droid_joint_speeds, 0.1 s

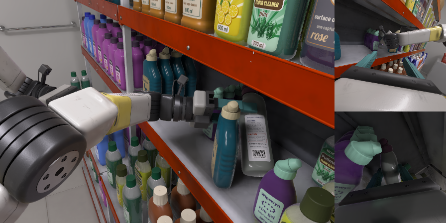R joints -33 54 22 69 61 -75 53, 800 214 122, 96 -27 -6, -9 -51 86, 52. L joints 41 8 -33 129 77 98 34, 417 372 101, 84 -54 -4, -54 -84 0, 90. Camera 467 -283 431, 21 85 -48, 97 -23 2

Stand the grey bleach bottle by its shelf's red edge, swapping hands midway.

[0.07, -0.11, 0.05, 0.19, -0.23, 0.05, 0.68, 0.62, 0.00, 0.00, 0.00, 0.00, 0.00, 0.00, 0.00, 0.18]
